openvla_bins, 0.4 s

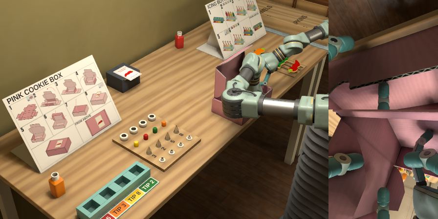R 369 -143 1914, -78 57 25, 12 53 -84, 58, tips 0 -36 138, 32 18 139, -32 19 139. L 370 8 1868, 6 80 59, -53 52 -66, 85, tips 0 48 147, 43 -25 147, -48 -27 146. Base. Camera 1123, 1 -81 -59

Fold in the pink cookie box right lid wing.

130 128 128 128 126 128 102 128 127 128 128 128 128 128 128 128 127 127 128 128 128 128 155 128 128 128 128 128 128 132 129 128 128 128 128
